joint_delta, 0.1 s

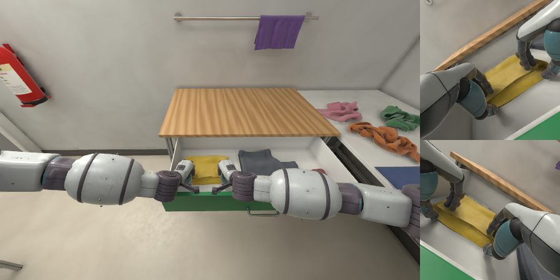R joints 87 46 -90 119 6 -65 87, 671 -61 30, 22 10 -97, 97 11 23, 29, tips 22 33 153, 30 83 155, 6 83 154. L joints 108 46 -116 119 7 -62 105, 669 98 29, 21 -9 -97, -97 8 -22, 30, tips 22 -33 153, 30 -83 154, 6 -83 154. Torso joints 381. Base. Head 0 42. Camera 236 0 671, 74 0 -67, 0 -100 0

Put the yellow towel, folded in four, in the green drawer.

R498498501494499504501493t500504500i500496500m500496500 L497498502497494499502493t500496500i500504500m500505500 B500500500 E500499
